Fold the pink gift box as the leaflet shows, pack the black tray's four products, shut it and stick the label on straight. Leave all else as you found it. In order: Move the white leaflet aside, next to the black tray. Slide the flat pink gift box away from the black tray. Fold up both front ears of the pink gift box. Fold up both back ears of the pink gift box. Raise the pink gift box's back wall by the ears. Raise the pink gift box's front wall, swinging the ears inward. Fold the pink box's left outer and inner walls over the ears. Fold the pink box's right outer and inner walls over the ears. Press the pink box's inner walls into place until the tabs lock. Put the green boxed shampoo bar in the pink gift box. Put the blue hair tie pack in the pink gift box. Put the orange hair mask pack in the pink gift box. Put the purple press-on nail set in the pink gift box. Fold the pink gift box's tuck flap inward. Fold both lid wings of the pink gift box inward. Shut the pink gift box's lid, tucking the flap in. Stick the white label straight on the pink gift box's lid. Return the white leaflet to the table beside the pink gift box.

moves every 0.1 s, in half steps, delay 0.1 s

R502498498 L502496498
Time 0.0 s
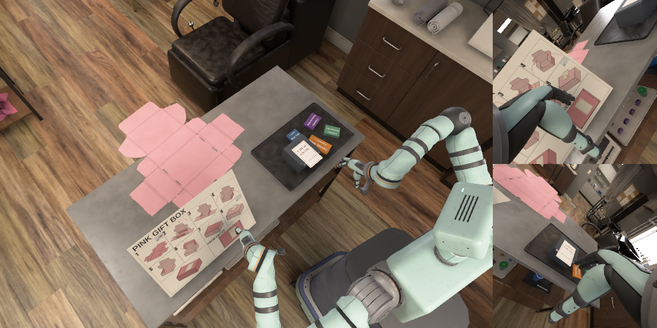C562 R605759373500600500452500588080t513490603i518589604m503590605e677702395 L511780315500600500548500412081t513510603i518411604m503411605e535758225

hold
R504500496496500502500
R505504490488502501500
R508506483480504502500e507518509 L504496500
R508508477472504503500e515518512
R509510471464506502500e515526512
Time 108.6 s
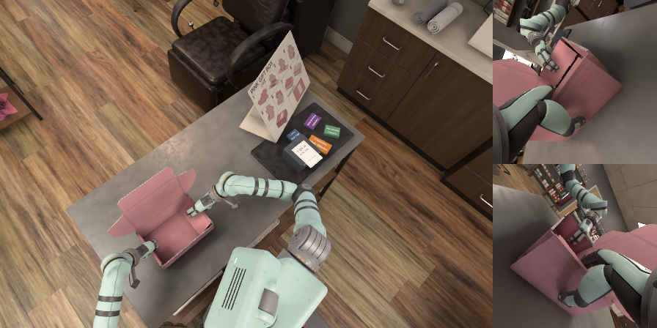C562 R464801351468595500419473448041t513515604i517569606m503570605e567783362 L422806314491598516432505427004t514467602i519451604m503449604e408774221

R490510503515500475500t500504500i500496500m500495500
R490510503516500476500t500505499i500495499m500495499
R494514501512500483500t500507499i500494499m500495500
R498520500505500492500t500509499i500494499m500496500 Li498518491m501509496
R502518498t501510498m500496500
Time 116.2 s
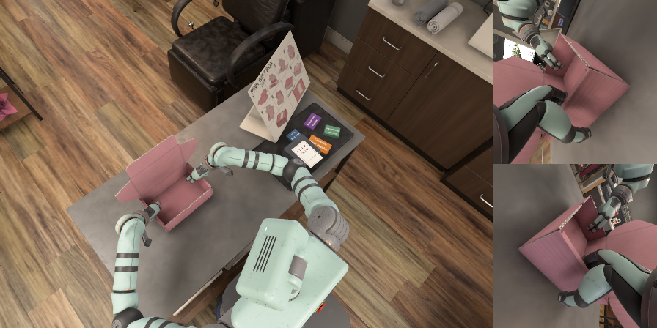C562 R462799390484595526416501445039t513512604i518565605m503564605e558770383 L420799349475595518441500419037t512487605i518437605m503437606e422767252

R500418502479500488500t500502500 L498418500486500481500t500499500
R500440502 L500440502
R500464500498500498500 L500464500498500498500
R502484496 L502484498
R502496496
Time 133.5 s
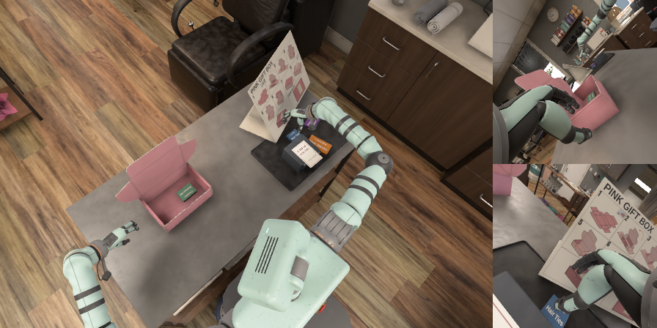C562 R564783445487599489425498566059t513503605i518575606m504575605e625738373 L410780323525590534446543427040t513487605i518435605m503435605e419766231

R532564517
R510558503
R500538498
R498518496
hold
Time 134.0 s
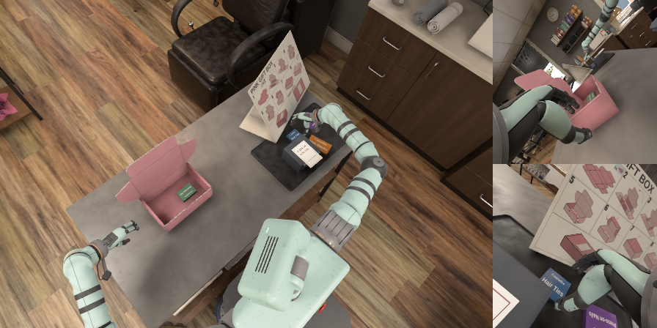C562 R573798450487598487432501574059t513503605i518575606m504575605e624747373 L410780323525591534446542427040t513487605i518435605m503435605e419766231

R500500496
hold
R500496498500502500500
hold
R500496496
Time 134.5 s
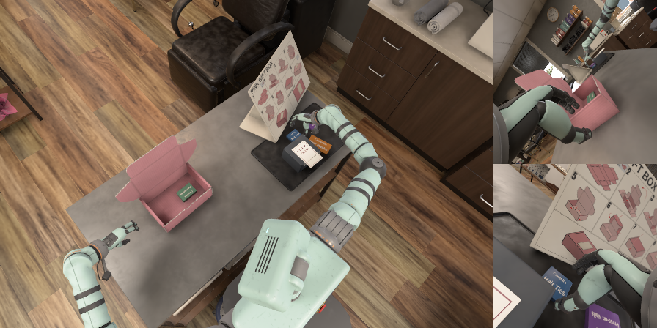C562 R572800450487598488432501574059t513503605i518575606m504575605e624748373 L410780323525591534446542427040t513487605i518435605m503435605e419766231

R500500496
R500520500502500500500
R502540504
R502536504
R500522500
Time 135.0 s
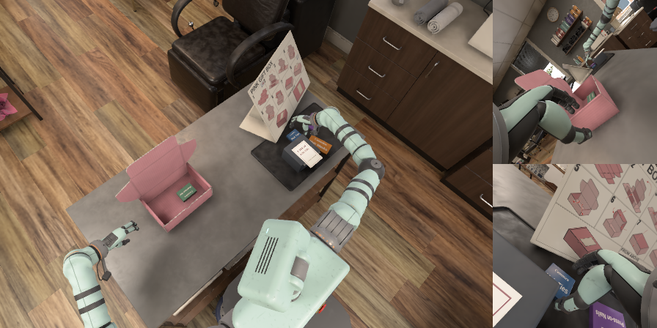C562 R572803450487598488433500574059t513503605i518575606m504575605e623751373 L410780323525591534446543427040t513487605i518435605m503435605e419766231

hold
R500498496
hold
Rt500504500i500497500m500495500
hold
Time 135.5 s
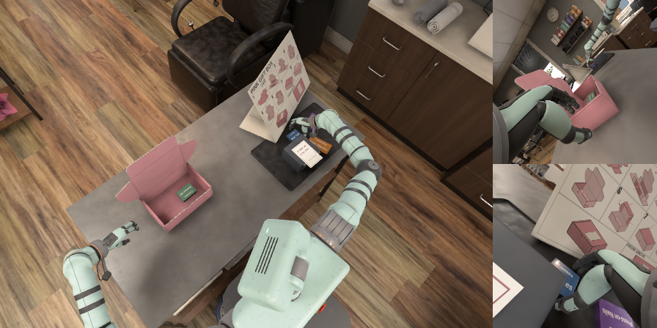C562 R573808451487598488433500574059t513503605i518575606m504575605e622754373 L410780323525591534446542427040t513487605i518435605m503435605e419766231

Ri500497500m500495500
Rt500504500i500497500m500495500
Ri500497500m500495500
Rt500504500i500496500m500495500
Ri500496500m500495500
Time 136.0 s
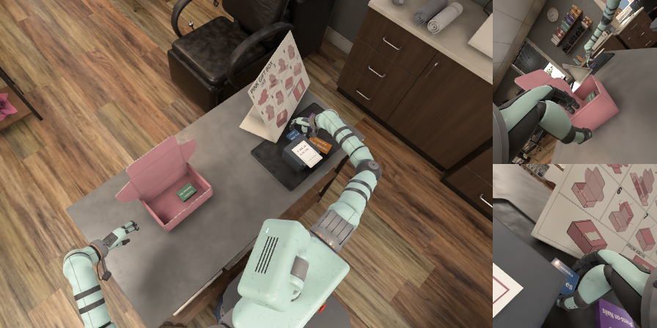C562 R572808451487598488433500574048t513509605i518570606m504568605e622754373 L410780323525591534446542427040t513487605i518435605m503435605e419766231

Rt500499500i500496500m499500500
Ri500495500m500501500
Ri500495500m500501500
Rt500501500i500499500m500499500
Rt500507499i500498499m500497499
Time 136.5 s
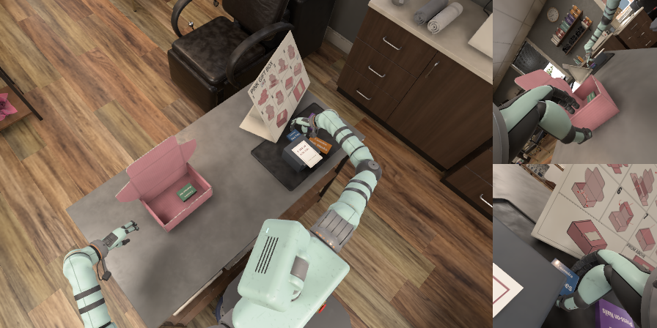C562 R572808451487598488433500574047t513507605i518565606m503567605e622754373 L410780323525591534446542427040t513487605i518435605m503435605e419766231

Rt501513499i500495499m500495499
Rt501515498i500492498
Rt501513499i500491499
Rt501514498i500490498m500494499
hold
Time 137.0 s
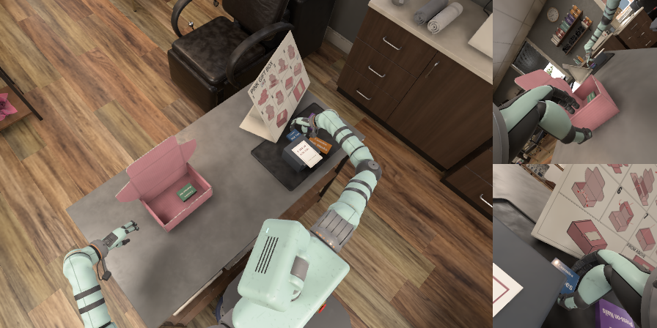C562 R572808451487598488433500574043t513510604i518565605m503566605e622754373 L410780323525591534446542427040t513487605i518435605m503435605e419766231

hold
hold
hold
R498494496
hold
R500496496
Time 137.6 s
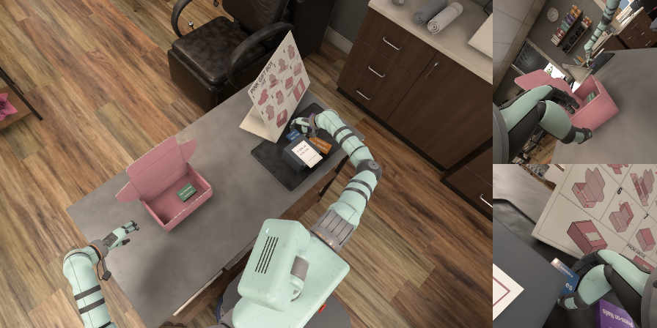C562 R572808451487598488433500574042t513510604i518565605m503565605e622753373 L410780323525591534446542427040t513487605i518435605m503435605e419766231

R500496496500502500500
hold
R502488498
R502450498
R498410496
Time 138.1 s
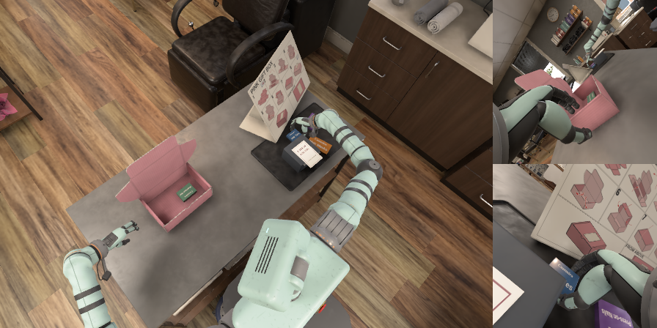C562 R572806451487598488434500575042t513510604i518565605m503565605e622753373 L410780323525591534446542427040t513487605i518435605m503435605e419766231

R491394491
R479398484
R451430465
R425466450500498500500
R411484443
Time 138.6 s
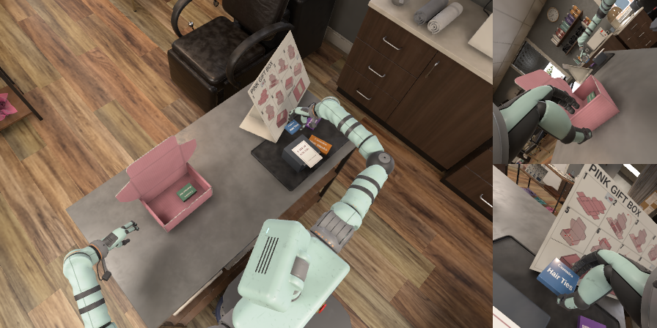C562 R564784446488599489434500575042t513510604i518565605m503565605e625737373 L410780323525591534446543427040t513487605i518435605m503435605e419766231

R407494441
R409498441
R409496441500498502500
R408496439
R407496441
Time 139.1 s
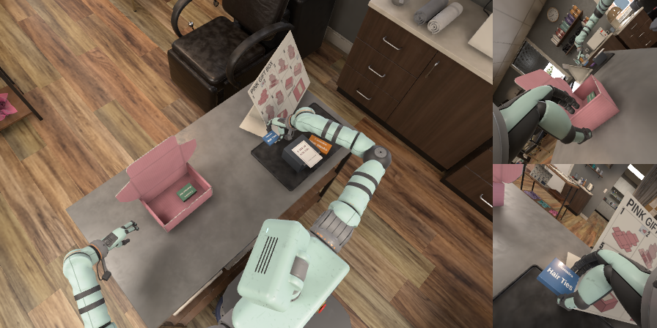C562 R539783430488599489433500574042t513510604i518565605m503565605e622732376 L410780323525591534446542427040t513487605i518435605m503435605e419766231

R409496441
R409496441
R409496443500498502500
R409496441
R409496441
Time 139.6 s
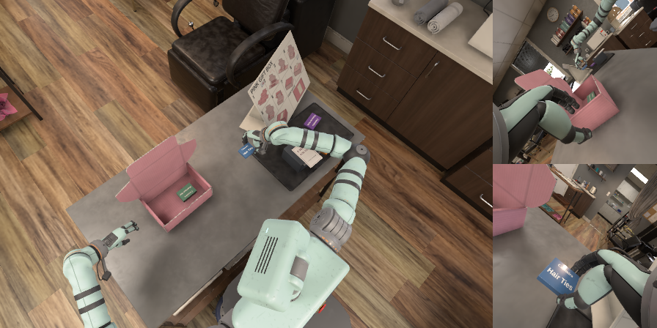C562 R513783414488599488432500573042t513510604i518565605m503565605e609742383 L410780323525591534446542427040t513487605i518435605m503435605e419766231

R409496441
R411496441
R411498441500498500500
R409498441
R409496443
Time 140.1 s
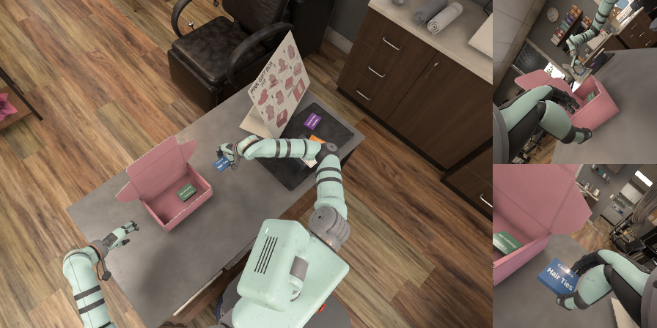C562 R488783398488599488432500573042t513510604i518565605m503565605e586752390 L410780323525591534446542427040t513487605i518435605m503435605e419766231

R411496443
R411496441500498502500
R411496441
R415498445
R434498455
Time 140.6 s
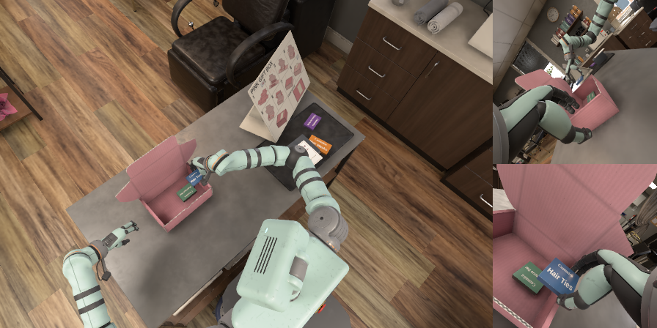C562 R465783384488599488431500572042t513510604i518565605m503565605e558755389 L410780323525591534446543427040t513487605i518435605m503435605e419766231

R457496470
R481496486
R498496496
hold
R504498500
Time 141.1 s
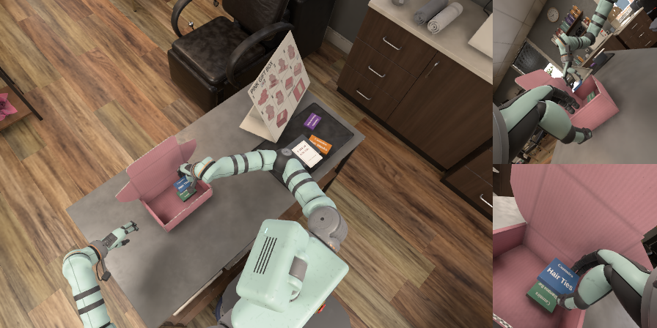C562 R453783377488599488431500572042t513510604i518565605m503565605e546755385 L410780323525590534446543427040t513487605i518435605m503435605e419766231

hold
hold
hold
R504498502
hold
hold
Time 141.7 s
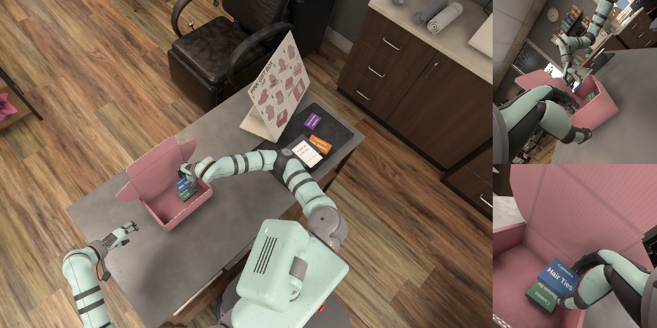C562 R453783378488599488431500572042t513510604i518565605m503565605e546756385 L410780323525590534446543427040t513487605i518435605m503435605e419766231

hold
R504534500
R504572500
R504580500
R504572500
R502550500
